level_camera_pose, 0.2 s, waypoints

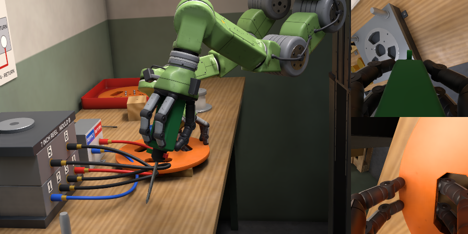R 31 579 1566, 49 85 19, -79 52 -31, 26, tips 19 -13 143, 18 30 145, -18 30 145, -18 -16 144. L -51 367 1022, -31 91 -28, 56 42 71, 35, tips 19 25 146, 18 -26 146, -18 -25 146, -18 24 146. Base. Camera 617, -2 30 95, 100 7 0
R508645642549585519421552469026t500500500i500500500m500500500r500500500 L487592505469591472556542571035t500500500i500500500m500500500r500500500 B500500500

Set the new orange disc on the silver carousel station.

R513638644541588524424547456010t500528483i500454477m500454477r500542472 L487591506469591472556542572021t499464482i500549471m500548471r500453472
